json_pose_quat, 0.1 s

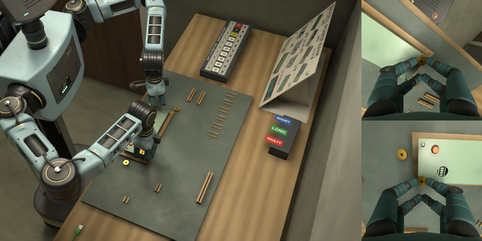R 425 -121 63, 0 0 -100, 10 100 0, 13, tips 18 -14 131, 19 15 131, -19 6 128, -19 -6 128. L 392 105 62, 0 0 -100, -45 89 0, 13, tips 19 14 130, 19 -15 131, -19 -6 127, -19 6 128. Base. Camera 716 -782 1199, -15 58 -80, 97 25 0
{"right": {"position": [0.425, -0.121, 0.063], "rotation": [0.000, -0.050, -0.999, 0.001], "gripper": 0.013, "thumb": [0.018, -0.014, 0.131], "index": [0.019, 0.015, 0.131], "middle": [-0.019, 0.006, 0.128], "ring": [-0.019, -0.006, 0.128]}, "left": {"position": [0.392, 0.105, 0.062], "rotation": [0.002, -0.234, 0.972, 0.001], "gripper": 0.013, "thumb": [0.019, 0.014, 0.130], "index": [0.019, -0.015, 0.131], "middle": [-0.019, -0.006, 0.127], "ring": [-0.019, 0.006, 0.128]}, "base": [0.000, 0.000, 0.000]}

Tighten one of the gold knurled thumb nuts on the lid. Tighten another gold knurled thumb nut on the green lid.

{"right": {"position": [0.425, -0.119, 0.064], "rotation": [0.001, 0.002, -1.000, 0.001], "gripper": 0.001, "thumb": [0.018, -0.014, 0.130], "index": [0.019, 0.013, 0.130], "middle": [-0.019, 0.005, 0.127], "ring": [-0.019, -0.005, 0.127]}, "left": {"position": [0.391, 0.106, 0.063], "rotation": [0.001, -0.284, 0.959, 0.001], "gripper": 0.000, "thumb": [0.019, 0.013, 0.130], "index": [0.019, -0.013, 0.130], "middle": [-0.019, -0.005, 0.127], "ring": [-0.019, 0.006, 0.127]}}
